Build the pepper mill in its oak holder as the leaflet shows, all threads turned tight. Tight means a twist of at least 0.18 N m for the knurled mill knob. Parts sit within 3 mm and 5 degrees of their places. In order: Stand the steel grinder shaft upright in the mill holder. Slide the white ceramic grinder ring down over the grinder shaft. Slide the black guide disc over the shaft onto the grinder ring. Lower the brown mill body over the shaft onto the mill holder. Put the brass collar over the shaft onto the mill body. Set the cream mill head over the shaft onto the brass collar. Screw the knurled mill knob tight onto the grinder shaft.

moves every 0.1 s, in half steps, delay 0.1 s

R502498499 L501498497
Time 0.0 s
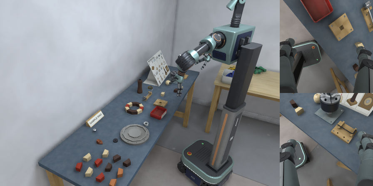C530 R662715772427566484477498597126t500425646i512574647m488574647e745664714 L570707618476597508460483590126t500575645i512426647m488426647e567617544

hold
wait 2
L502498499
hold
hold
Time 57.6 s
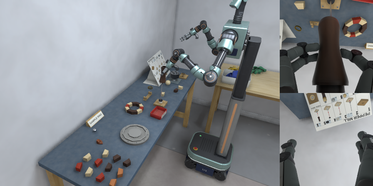C530 R616646784435570530444483419126t500425646i512574647m488574647e703667766 L547682642457587525453502412036t500533631i512480630m488480630e623660573

L501546497491500500500
L505568496
L505582498
L502590499
L500596500
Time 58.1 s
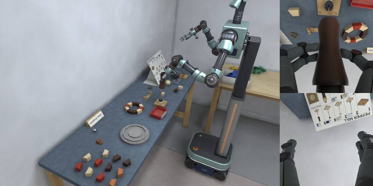C530 R616646784435570530444483419126t500425646i512574647m488574647e703667766 L547699641458588521453499412036t500533631i512480630m488480630e630667580

L502596499
L503588501
L504576500
L504556498
L504528498
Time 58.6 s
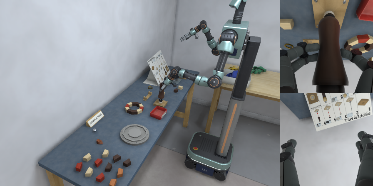C530 R616646784435570530444483419126t500425646i512574647m488574647e703667766 L547723642458588521453499412036t500533631i512480630m488480630e639674588

hold
L502496499
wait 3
L500496500
hold
hold
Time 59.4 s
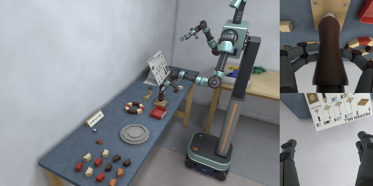C530 R616646784435570530444483419126t500425646i512574647m488574647e703667766 L546726642458588521453499412036t500533631i512480630m488480630e640675589

hold
L501506502
L499516503499500498500
L500518500
L502516499i500508495m500504499
L504522498
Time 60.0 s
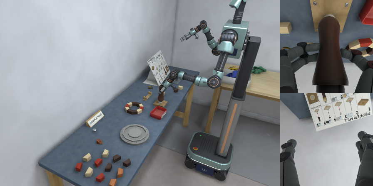C530 R616646784435570530444483419126t500425646i512574647m488574647e703667766 L546729642458588521453499412036t500533631i512480630m488480630e640675591

L504528498
L502526499
L500516500
L502508499
hold
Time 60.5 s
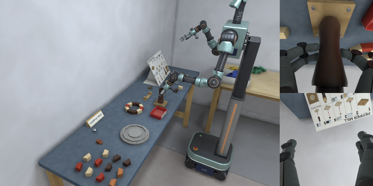C530 R616646784435570530444483419126t500425646i512574647m488574647e703667766 L546735642459589521453499412036t500533631i512480629m488480630e641676593

hold
hold
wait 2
L501498497
hold
hold
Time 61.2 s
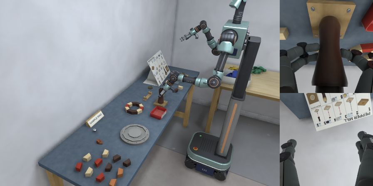C530 R616646784435570530444483419126t500425646i512574647m488574647e703667766 L546736642458589521453499412036t500533631i512480629m488480630e641676593

hold
Lt500496499i500504498m500503499
Lt500500499i500501500m500501500
Lt500501502i500498500m500498500
Lt500502504i500497500m500497500
Lt500503507i500495500m500496500
Lt500506509i500489503m500490501
Lt500503505i500488505m500488504
Lt500500499
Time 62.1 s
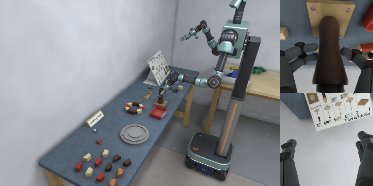C530 R616646784435570530444483419126t500425646i512574647m488574647e703667766 L546735642458588521453499412046t500538638i512475630m488476630e641676593

Lt500498495m500494503
Lt500497494
L505494498
L522478490
L542458481497500499500t500499499
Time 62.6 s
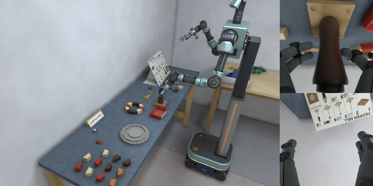C530 R616646784435570530444483419126t500425646i512574647m488574647e703667766 L546735642458588521453499412054t500537634i512466634m488466634e641676593

L563444478491508500500t500499499
L576444483484518498500
L584472501474530496500
L585504523466542493500
L571530540466548489500
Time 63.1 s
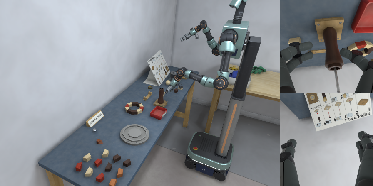C530 R616645784435570530444483419126t500425646i512574647m488574647e703667766 L563724638462591515442489419053t500536633i512466634m488465635e651674584

L551542549469552485500
L518542555472556482500
L486536557477556482500
L464530556481556482500
L457526550485552482500
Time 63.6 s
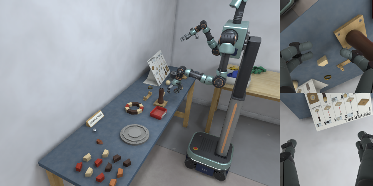C530 R616646785435570530444483419126t500425646i512574647m488574647e703667766 L573734651479598504410482461053t500536633i512466634m488465635e654681610

L468526536489542485500
L483524521493532490500
L497514508498518495500
hold
hold
